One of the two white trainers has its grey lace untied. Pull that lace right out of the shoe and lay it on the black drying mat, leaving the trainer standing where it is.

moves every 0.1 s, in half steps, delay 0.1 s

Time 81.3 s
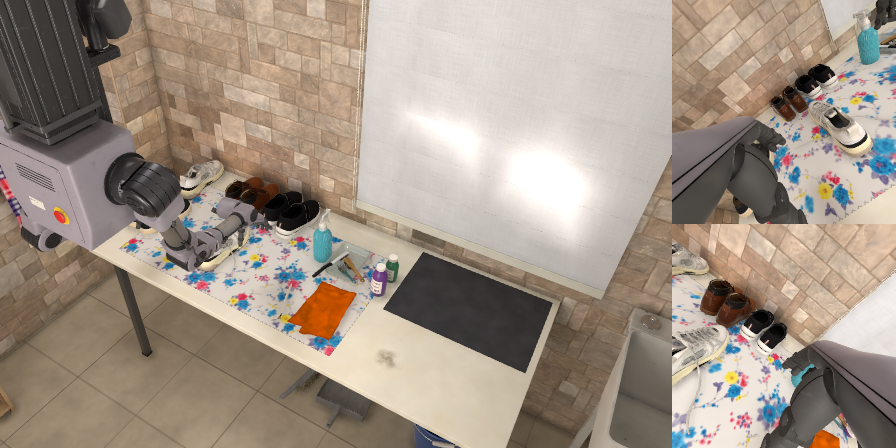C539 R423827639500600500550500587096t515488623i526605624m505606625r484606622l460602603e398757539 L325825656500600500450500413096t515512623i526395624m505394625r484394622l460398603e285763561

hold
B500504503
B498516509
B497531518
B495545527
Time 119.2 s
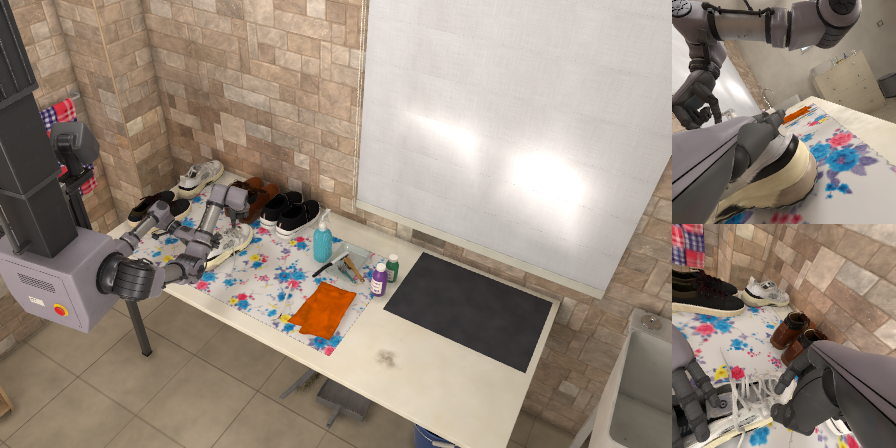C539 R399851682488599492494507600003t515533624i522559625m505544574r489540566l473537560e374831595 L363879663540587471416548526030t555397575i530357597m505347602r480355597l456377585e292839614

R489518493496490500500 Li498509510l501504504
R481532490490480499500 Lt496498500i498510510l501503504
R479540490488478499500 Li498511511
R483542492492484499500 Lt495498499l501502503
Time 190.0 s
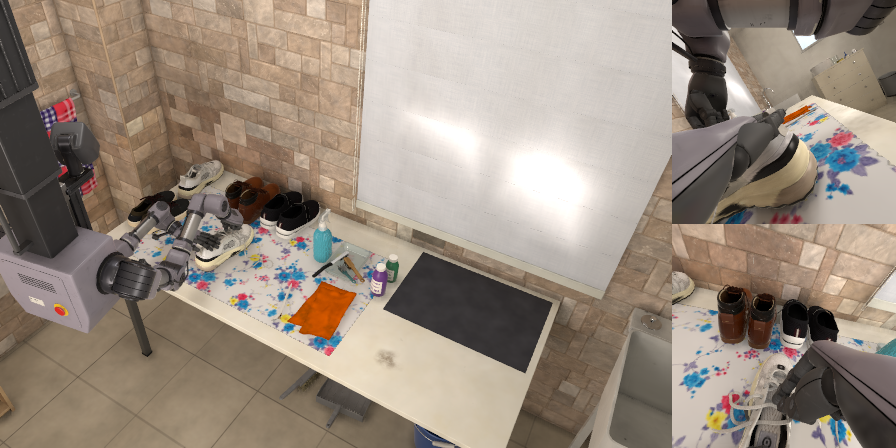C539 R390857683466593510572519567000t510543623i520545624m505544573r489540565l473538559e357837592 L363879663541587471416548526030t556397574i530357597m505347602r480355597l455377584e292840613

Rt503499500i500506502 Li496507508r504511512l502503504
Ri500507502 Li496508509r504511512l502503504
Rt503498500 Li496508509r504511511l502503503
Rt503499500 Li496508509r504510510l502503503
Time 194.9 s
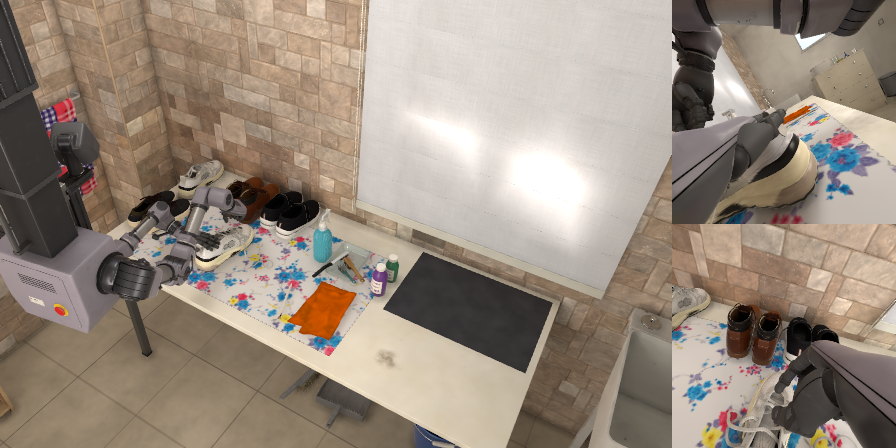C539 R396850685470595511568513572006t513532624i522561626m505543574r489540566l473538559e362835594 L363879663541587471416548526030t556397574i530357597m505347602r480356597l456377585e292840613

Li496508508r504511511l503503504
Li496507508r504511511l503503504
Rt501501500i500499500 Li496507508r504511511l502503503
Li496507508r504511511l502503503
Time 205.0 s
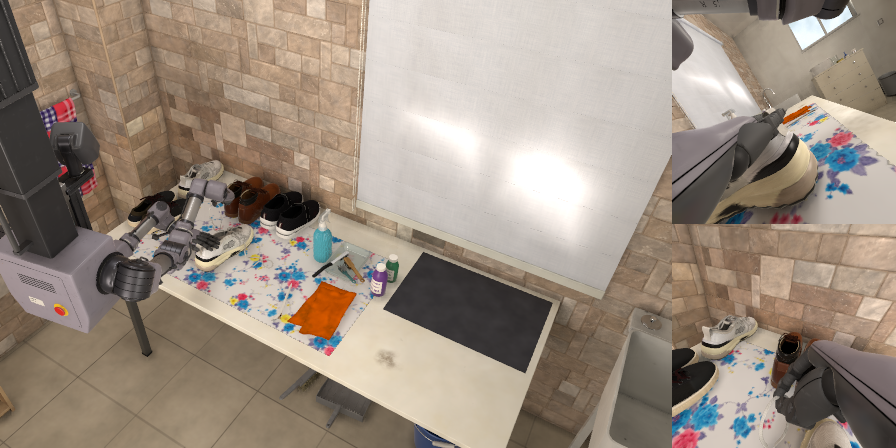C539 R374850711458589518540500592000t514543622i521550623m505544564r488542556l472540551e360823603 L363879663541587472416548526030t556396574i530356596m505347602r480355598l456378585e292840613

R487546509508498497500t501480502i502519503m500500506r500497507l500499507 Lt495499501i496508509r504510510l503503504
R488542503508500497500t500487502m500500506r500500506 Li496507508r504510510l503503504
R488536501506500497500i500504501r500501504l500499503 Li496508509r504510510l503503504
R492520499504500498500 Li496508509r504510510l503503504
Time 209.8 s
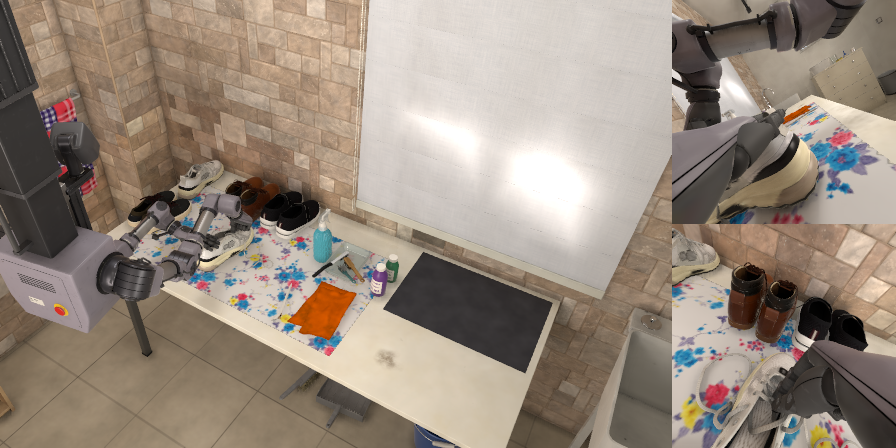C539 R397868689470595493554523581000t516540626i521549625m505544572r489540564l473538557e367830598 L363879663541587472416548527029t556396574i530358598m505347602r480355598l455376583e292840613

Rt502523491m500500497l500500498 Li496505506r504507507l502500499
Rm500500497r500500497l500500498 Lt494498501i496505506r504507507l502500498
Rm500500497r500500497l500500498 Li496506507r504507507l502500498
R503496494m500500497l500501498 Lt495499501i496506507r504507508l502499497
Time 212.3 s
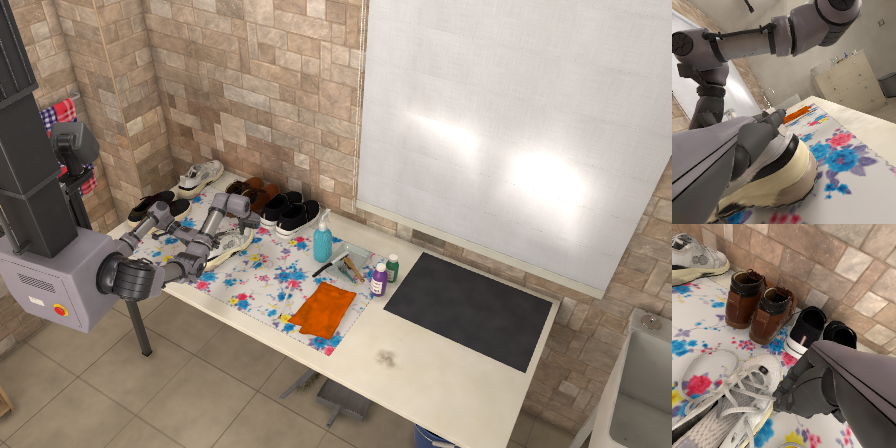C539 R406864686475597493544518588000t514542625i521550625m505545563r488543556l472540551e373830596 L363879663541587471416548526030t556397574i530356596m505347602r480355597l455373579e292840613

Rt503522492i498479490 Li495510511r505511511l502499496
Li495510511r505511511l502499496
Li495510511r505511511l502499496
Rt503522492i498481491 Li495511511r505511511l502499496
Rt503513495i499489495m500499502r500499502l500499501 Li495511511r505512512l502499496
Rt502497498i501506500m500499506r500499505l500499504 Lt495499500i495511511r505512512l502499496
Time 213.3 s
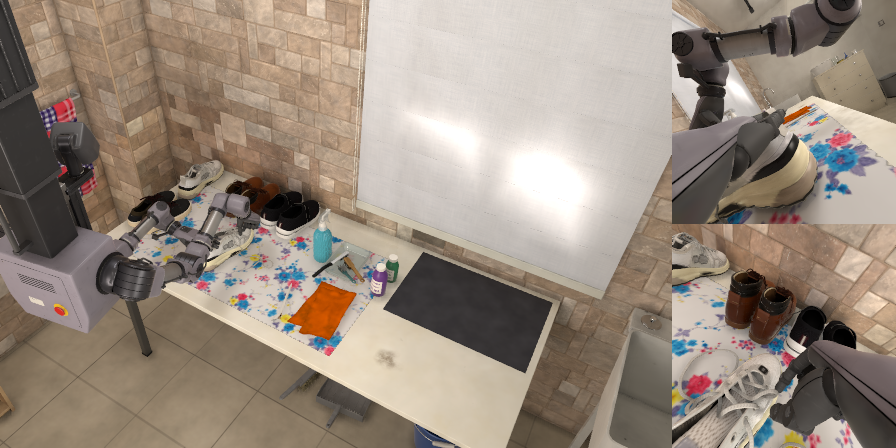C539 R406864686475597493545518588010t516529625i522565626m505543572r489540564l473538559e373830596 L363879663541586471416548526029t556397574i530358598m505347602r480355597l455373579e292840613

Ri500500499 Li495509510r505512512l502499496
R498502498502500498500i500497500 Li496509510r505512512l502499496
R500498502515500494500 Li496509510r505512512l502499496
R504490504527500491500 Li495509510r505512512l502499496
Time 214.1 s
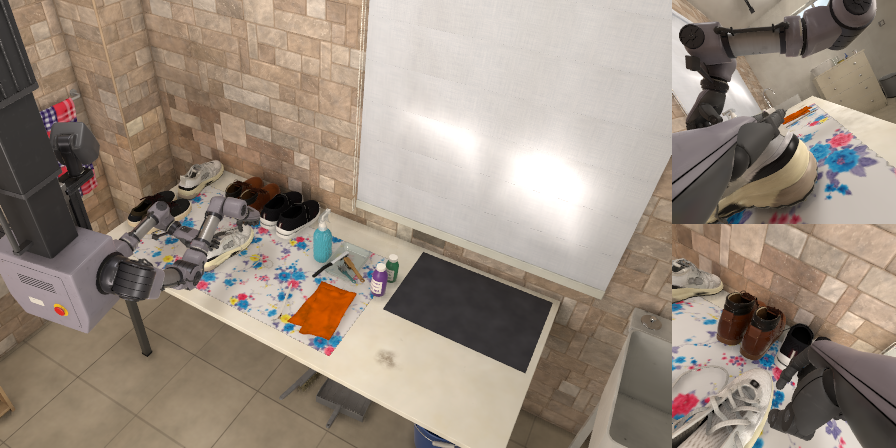C539 R407859688482598510547500588013t515527625i522567625m505543574r489540566l473538559e371836592 L363879663541586471416548525029t556397574i530358597m505347602r480355597l455373578e291840613

R485464488485502512500t500505500i500496500 Li495509510r505513512l502499497
R493486493t500504500i500496500 Lt494498500i495509510r505513513l502499497
Ri500496500 Li495509510r505513512l502499496
Ri500499500 Li495510510r505512512l502499496
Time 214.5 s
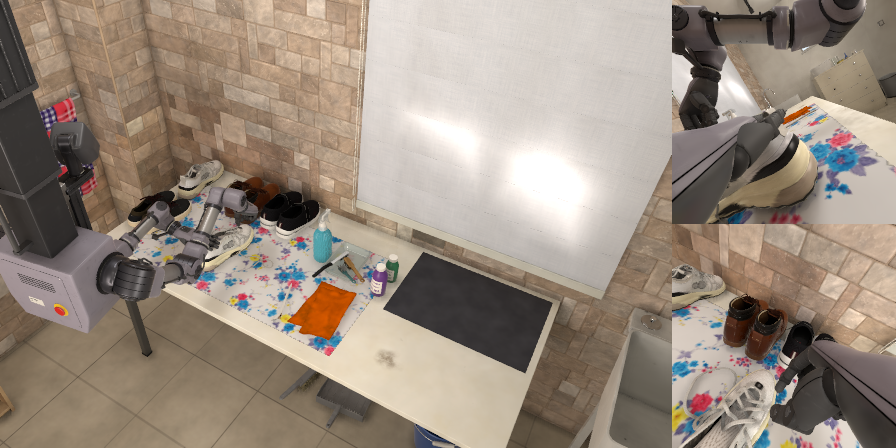C539 R405852687476597502547510587004t515533625i522561625m505543574r489540566l473538559e372832596 L363879663541586471416548526030t556396574i530356596m505347602r480355597l455373579e291840613

R494506497498498500500t500506498i500495498m500500499r500500499l500500499 Lt496498500i495510511r505513512l502499496
R474520503490490501500t500501500i500498500m500500501r500500501l500499500 Li495510510r505512512l502499496
R453536509481482504500t500505499i500496499m500500499r500500499 Li495509510r505512512l502499496
R451544509481480504500t501509497i500492497m500500497r500500498l500500498 Lt495499500i495510510r505512512l502499496
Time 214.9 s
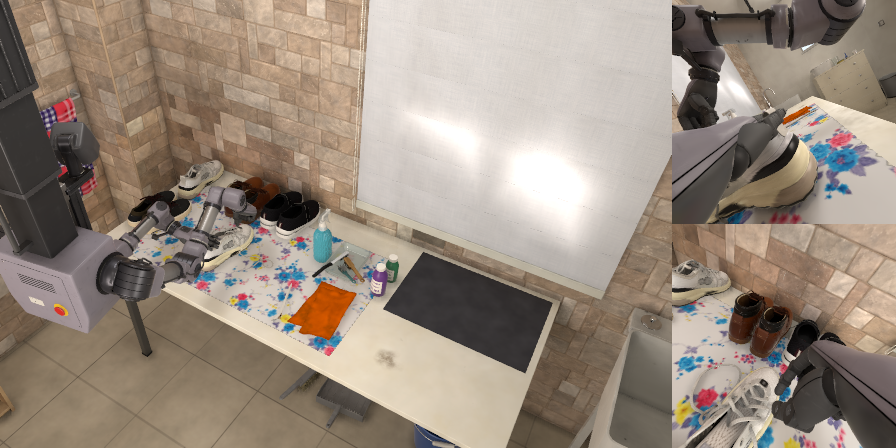C539 R402854687475597497543514589000t515536624i521558625m505543574r489540566l473538559e371831597 L363879663541586471416548525029t557396574i530357597m505347602r480355597l455373579e291840613

R463544504486484502500t500499501i500501501m500500501r500499500l500500501 Li495509510r505513513l502499496
R480546500492492501500t500499500i500501501m500500501r500500501l500500501 Lt494499500i495510511r505513513l502499496
R490544501t500503499i500497499m500500499r500500499l500500499 Li495509510r505513513l502499496
R494536499t499497501i500502501m500500501r500500501l500501500 Lt494498501i495510511r505513512l502499496
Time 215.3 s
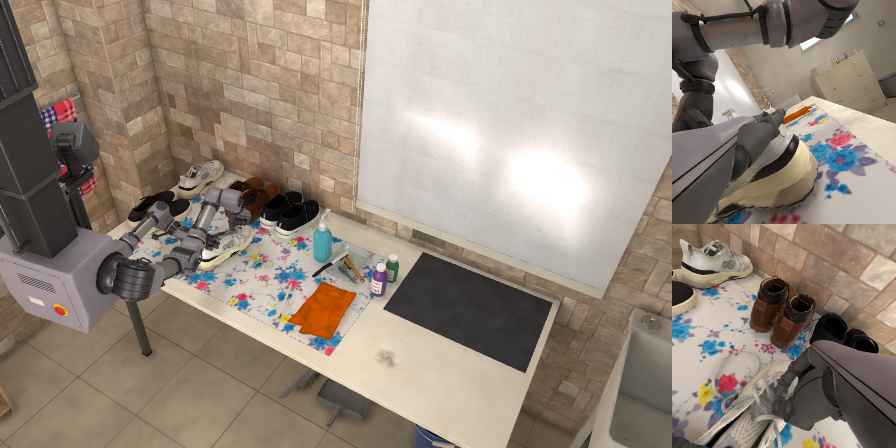C539 R396864688474596486535523591000t515538624i521556625m505543574r489540566l473537560e369827600 L363879663541586471416548526030t556397574i530356596m505347602r480355598l455373579e291840613

R496524498m500500501r500500501 Lt495498501i495510510r505513512l502499496
Rl500500501 Li495510510r505513512l502499496
R498506496t500497500 Lt495498500i495510510r505513512l502499496
Rt500501500i500499500 Li495509509r505513512l502499496
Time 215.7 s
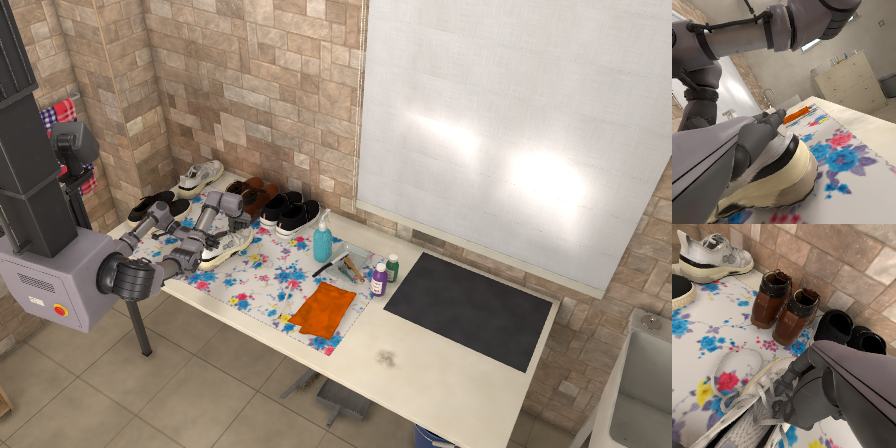C539 R395867689474596486535523591000t515537624i521557625m505543574r489540566l473538559e369828599 L363879663541586470416548526030t556397575i530358598m505347602r480355597l455373579e291840613

Rt500505500i500495500 Lt495498499i495509509r505513512l502499496
Rt500504500 Li495509509r505513512l502499496
Rt499505500i499495500 Li496508508r505513513l502499496
Rt500505500i500495499 Li496507508r505513513l502499496
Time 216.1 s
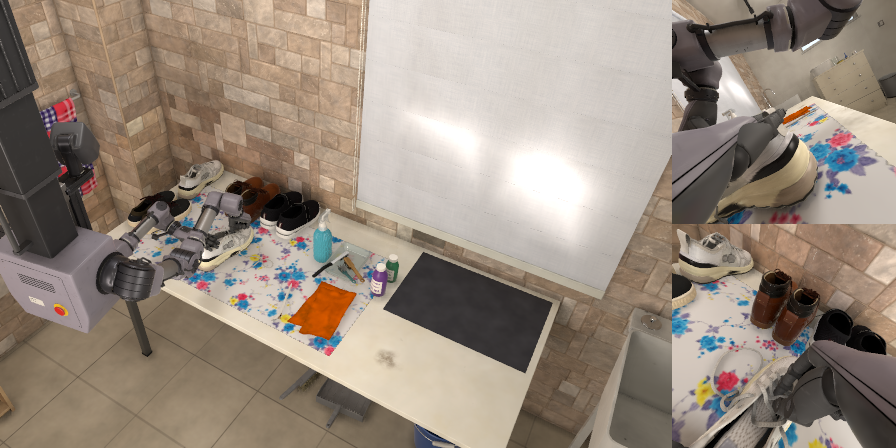C539 R395868689474596486535523591000t515540625i521553626m505543574r489540566l473538559e369828599 L363879663541586471416548526029t556396574i530358598m505347602r480355597l455373578e291840613

Ri500494499 Li496507508r505513513l502499496
Rt500506499 Li496507508r505513513l502499497
Rt500506499i500494498 Lt495499501i495509510r505513513l502499497
Rt500508498 Li495509510r505513513l502499497
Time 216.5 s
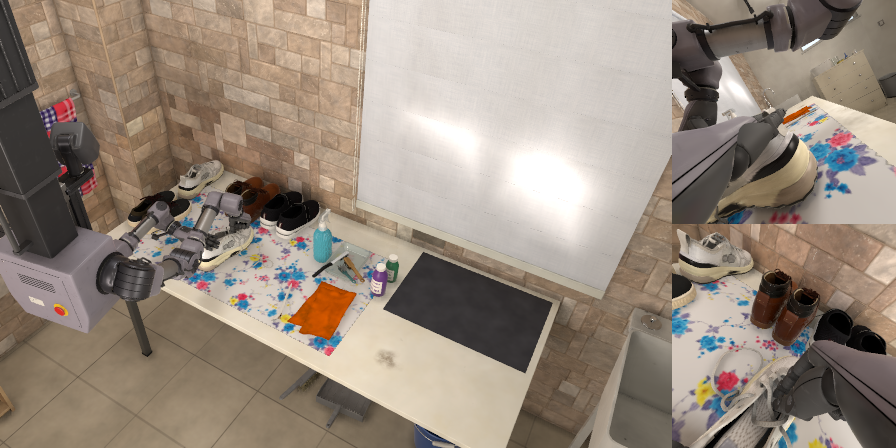C539 R395868689474596486535523591000t515541626i521552626m505543574r489540566l473538559e369828599 L363879663541586471416548526030t556396574i530356596m505347602r480355597l455373578e291840613

Rt501513496i499490496m500500497r500500497l500500498 Li495509510r505514513l502499497
Rt501512496 Li495509510r505514513l502499496
Rm500500497r500500497l500500497 Li495509510r505513513l502499496
Rm500500497r500500497 Li495509510r505513513l502499496
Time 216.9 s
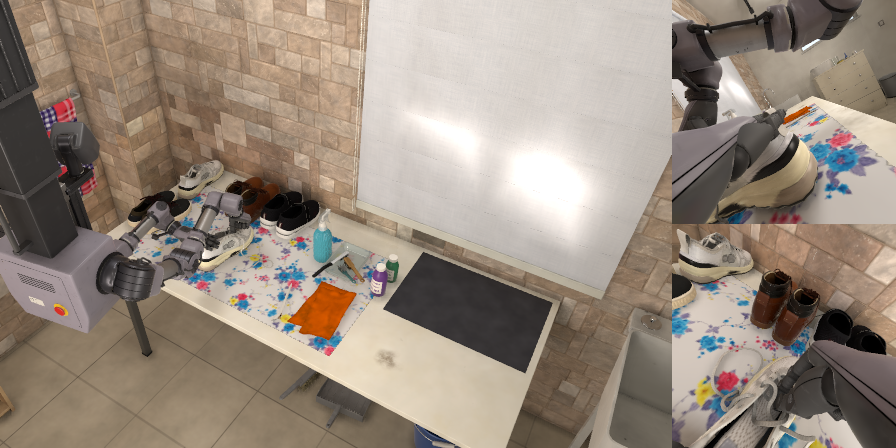C539 R395868689474596486535523591000t514542625i521552626m505544572r489540564l473538557e369828599 L363879663541586471416548526030t556397575i530356597m505347602r480355598l455373579e291840613

Rm500500497r500500497l500500498 Li495509510r505513513l502499496
Rm500500497r500500497l500500498 Li495509510r505513512l502499496
Rm500500497r500500497l500500498 Li495509510r505512512l502499496
Rm500500497l500501498 Lt495498499i495509510r505512512l502499496
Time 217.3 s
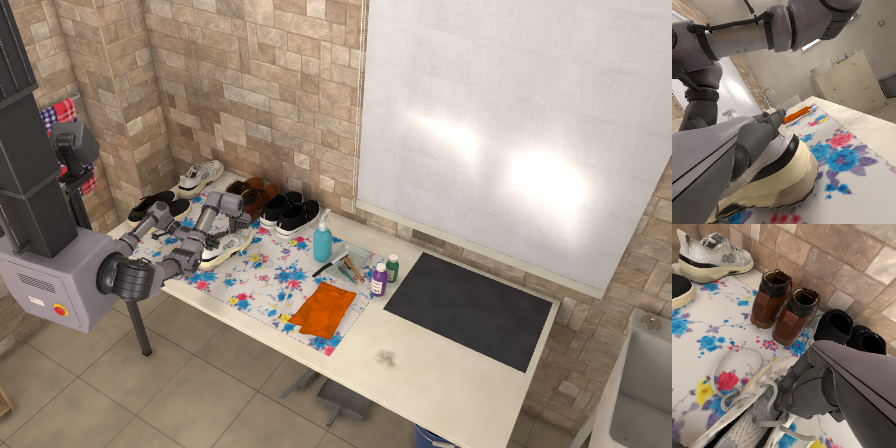C539 R395868689474596486535523591000t514543625i521552626m505544568r489540560l473538555e369828599 L363879663541586471416548526031t556397575i530356596m505347602r480355598l455373579e291840613

Rm500500497r500501498l500501498 Li495509510r505513512l502499496
Li495509510r505513512l502499496
R502492496m500501498r500501499l500501498 Li495509510r505512512l502499496
R508476497r500501499 Lt496499500i495509510r505513512l502499496
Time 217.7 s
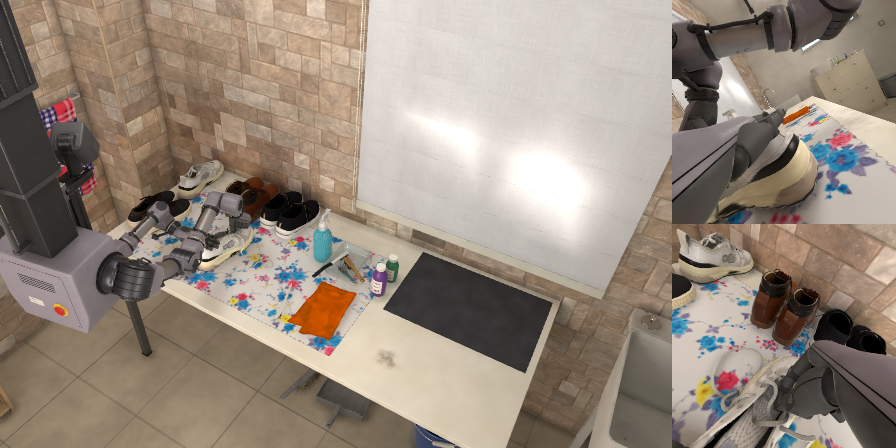C539 R395867689474596486535523591000t514543625i521552626m505544565r488541558l473539553e369828599 L363879663541586471416548526030t556396574i530356596m505347602r480355598l455373579e291840613

R514464498r500501499l500501499 Li495510510r505513512l502499496
R519462496t501511496i499489496r500501499 Lt494498501i495510510r505513512l502499496
R513474495i499490496 Li495510510r505513512l502499496
R504488496 Li495509509r505513512l502499496
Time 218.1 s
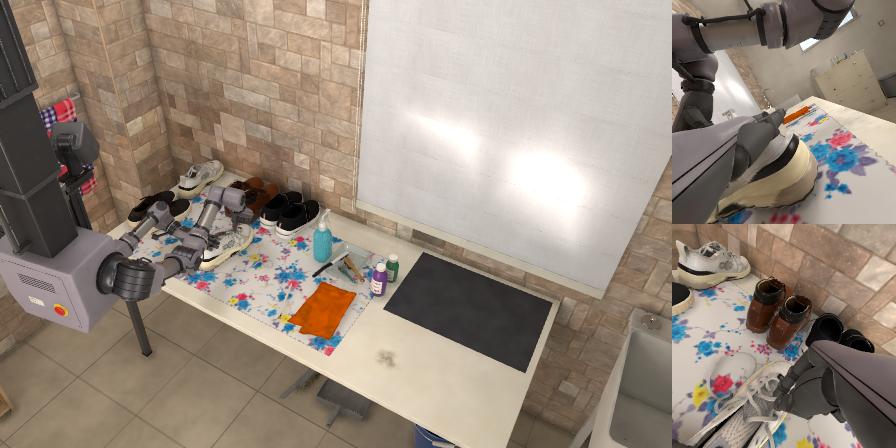C539 R399860688474596486535523591000t514543625i521551626m505545564r488542557l472540551e372826600 L363879663541586471416548526029t556396574i530358598m505347602r480355597l455373578e291840613

Lt495499500i495509509r505513512l502499496
Rt502510497 Li495509509r505513512l502499496
Li495509509r505513513l502499496
Lt498499500i495509509r505514513l502499496
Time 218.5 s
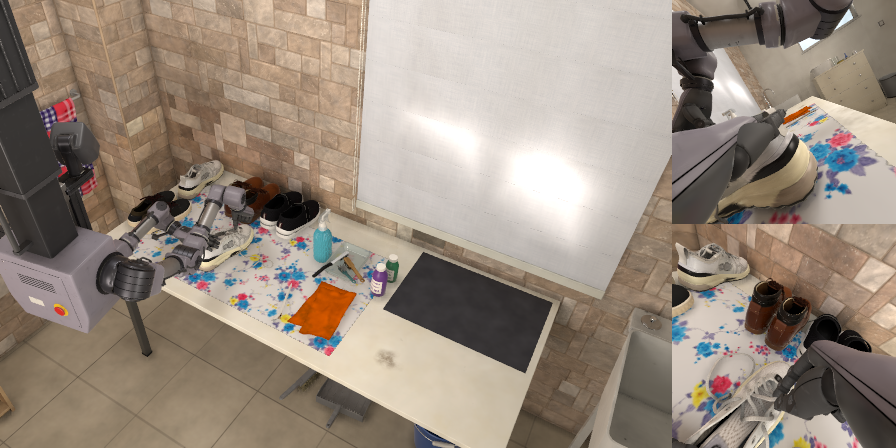C539 R399859688474596486535523591000t514543625i521551626m505545564r488542557l472540551e372825600 L363879663541586471416548526029t556397574i530359598m505347602r480355597l455373578e291840613

Lt499499500i495509509r505514513l502499496
Li495509509r505513513l502499497
Lt495498500i495508509r505513513l502499497
Lt494498500i495508509r505513513l502499497
Li496508508r505514513l502499496
R502500496502500500500 Li495507508r505514513l502499496
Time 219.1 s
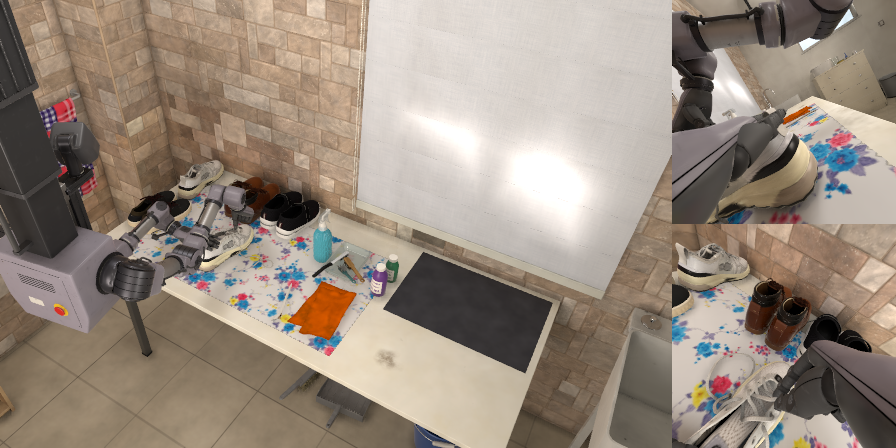C539 R399859688474596486535523591000t514543625i521551626m505545564r488542557l472540551e372825600 L363879663541586471416548526030t556396574i530357597m505347602r480355597l455373579e291840613

R519494490504502498500 Li496507508r505514513l502499496
R536490482508504497500 Li496507508r505513513l502499497
R544496481511504495500 Li495508509r505514513l502499497
R544508481511504495500 Li495508509r505514513l502499497
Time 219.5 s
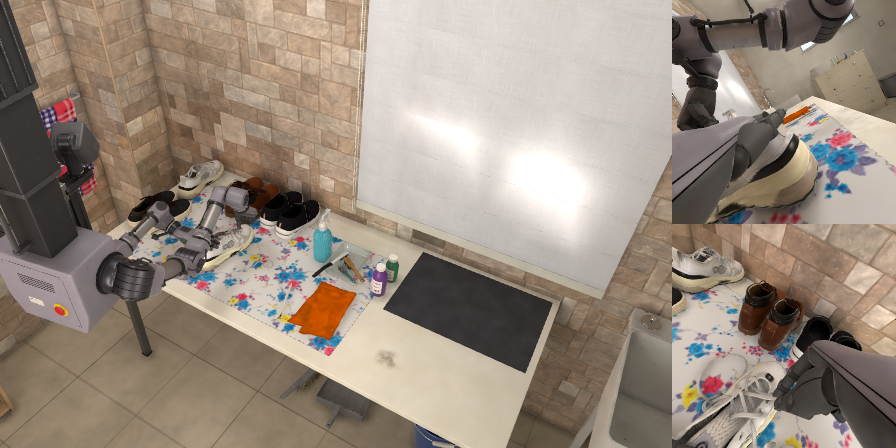C539 R404858687476597491537518591000t514543625i521551626m505545564r488542557l472540551e373827599 L363879663541586471416548526030t556396574i530356596m505347602r480355597l455373578e291840613

R540518484509502495500t502511496i499489496 Li495508509r505514513l502499497
R538524486509500493500t503513495i499487495m500500499 Li495509509r505514513l502499497
R523516490t503515495i499485494 Li495509510r505514513l502499497
Rt503517494i499484493r500501499 Li495508509r505514513l502499497
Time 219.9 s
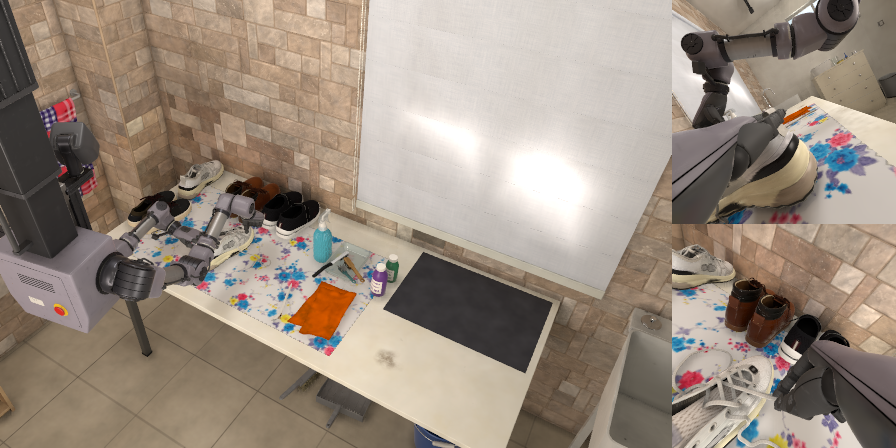C539 R412862685479598497538510592000t514543625i521551626m505545563r488542557l472540551e377833593 L363879663541586470416548526029t556396574i530357597m505347602r480355597l455373579e292840613

Rt503519493i498483492 Li495508509r505514513l502499497
Rt503520492i498481491l500501499 Li495508509r505514513l502499497
Li495509509r505514513l502499496
Li495509509r505514513l502499496
Rt505518493i499483492 Li495509509r505514513l502499496
R501506492504502496500t504511495i499490495m500500502r500499502l500499502 Li495508509r505514514l502499497
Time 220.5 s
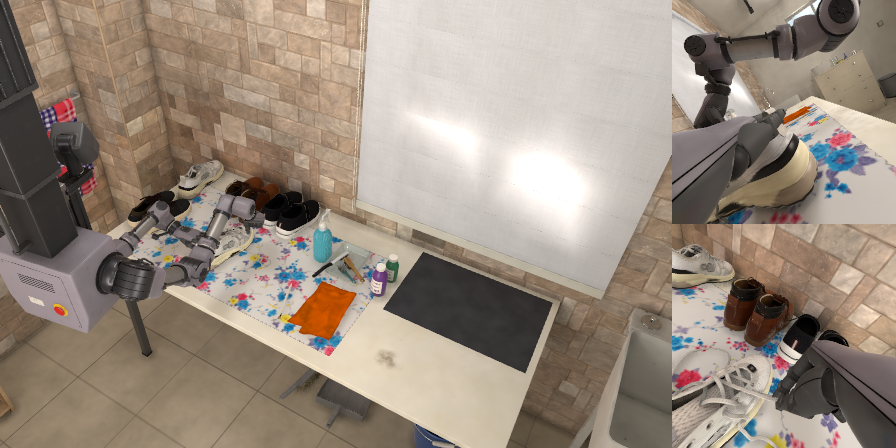C539 R412862685479598498538510592000t512544624i521550625m505545563r488543556l472541550e377833593 L363879663541586470416548526029t556396574i530358598m505347602r480355597l455373578e292839613

R497512490509502495500t503494499i501506500m500500506r500499505l501497505 Li496507508r505514514l502499497
R493518487513500493500t503485500i502519502m500499510r500497509l500498505 Li495508509r505514514l502499497
R491518489513500495500t503480500i502521501r500499507l501498506 Li495508509r505514514l502499497
R491514491508500497500t501483500i502518499m500500505r500499505l500499505 Li495508509r505514513l502499497
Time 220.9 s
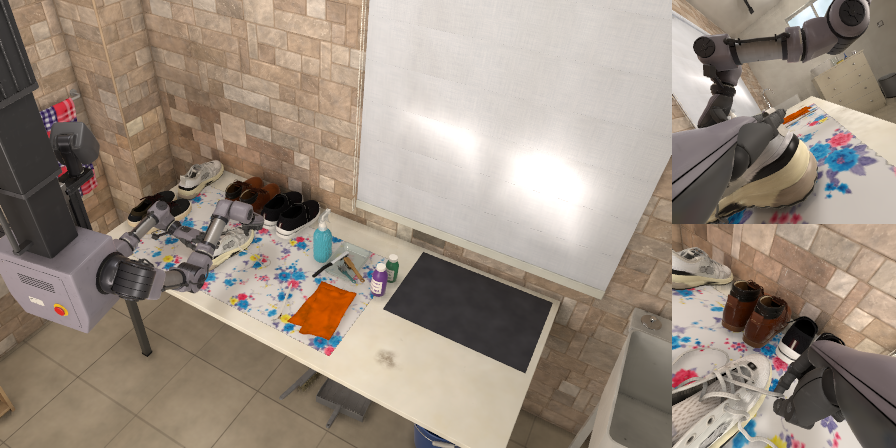C539 R411864684483598505538502592001t515536624i522560626m505544571r489541562l473538555e375837590 L363879663541586470416548526030t556396574i530357597m505347602r480355597l455373579e291840613

R494506495504500498500t500491500m500500502 Li495508509r505513513l502499497
R503494506512500497500t500497501i500501500 Li495508509r505513512l502499497
R508484515523500494500i500497501r500499501 Li495509509r505513512l502499496
R504466515519500496500t500501500 Li495509510r505513512l502499496
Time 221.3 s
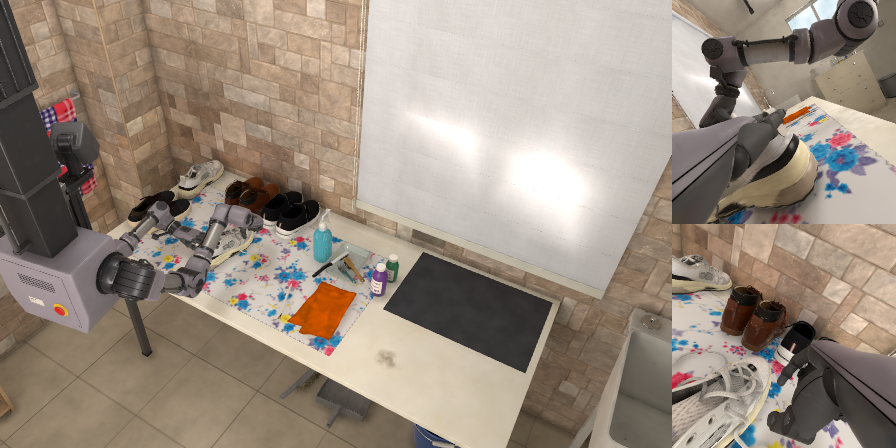C539 R412863685486598515538491592019t515523625i523571626m505544574r489540566l473537560e374841586 L363879663541586471416548526030t556396574i530357597m505347602r480355597l455373579e291840613

R495452511506500503500t500504500i500500501 Li495508509r505514513l502499496
R485452506493504509500t500507500i500498500 Li495508509r505514513l502499497
R478462502483510512500t500505500i500494500 Li495509509r505514513l502499497
R472476497474514515500t500505500i499492500 Li495509510r505514513l502499497
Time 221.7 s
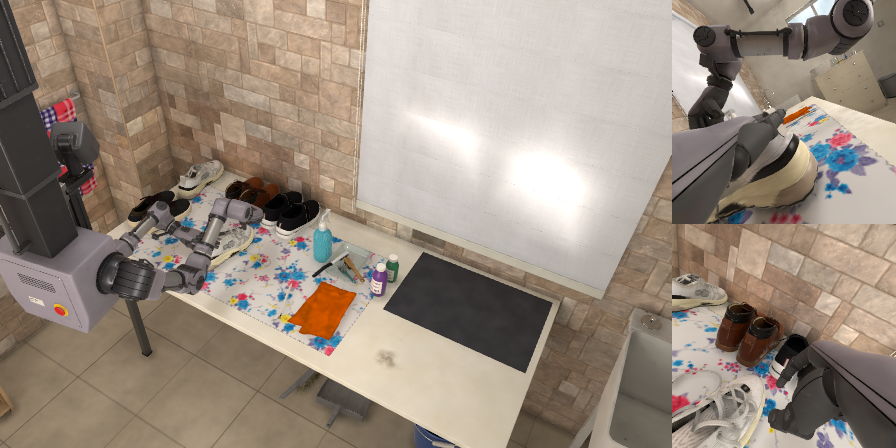C539 R410854687482597513542496591012t515529625i522568626m505544574r489540566l473537560e374836591 L363879663541586470416549526030t556396574i530357597m505347602r480355597l455373579e291840613

R472486497474514515500t500505500 Li495508509r505514513l502499496
R480492496481510510500t500503500i500496500 Li495508509r505514513l502499496
Rt500506499i499493498r500500499l500500499 Li495509509r505514513l502499496
Rt500501499i500497499r500501500l500501500 Li495509509r505514513l502499496
